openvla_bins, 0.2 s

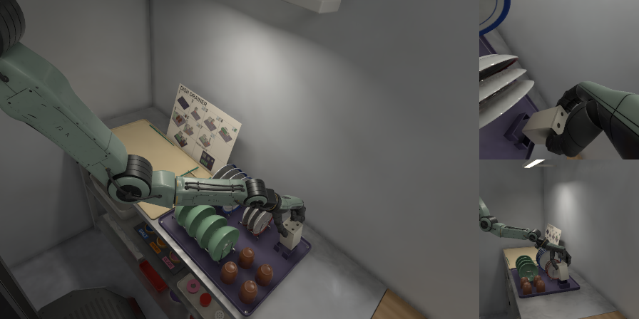R 183 237 1008, 29 87 41, 70 -48 53, 51, tips 20 20 149, 31 90 150, 8 90 150, -14 52 67. Base. Camera 1729, 16 -76 -63

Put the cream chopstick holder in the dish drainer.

126 134 132 128 129 127 80 128 128 128 128 128 128 128 128 128 128 128 128 128 128 128
